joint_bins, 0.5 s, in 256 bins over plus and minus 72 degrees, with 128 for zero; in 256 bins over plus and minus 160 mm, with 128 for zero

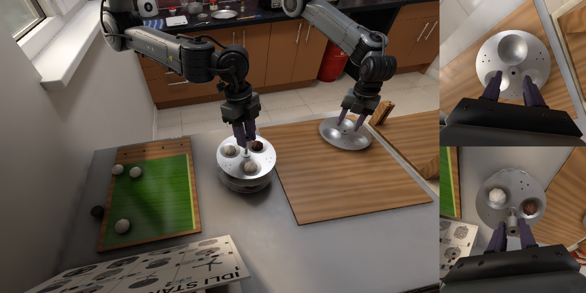R joints 1 11 -40 99 -32 -77 43, 358 -13 163, 21 12 -97, -51 86 0, 28. L joints -16 3 26 89 -37 -73 -35, 285 390 62, 0 0 -100, 72 70 0, 45. Torso joints 719. Base. Camera 755 -148 587, -67 10 -74, 20 98 -5

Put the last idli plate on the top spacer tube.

128 128 128 127 128 129 128 44 128 128 128 128 128 128 128 123 128 128 128 128
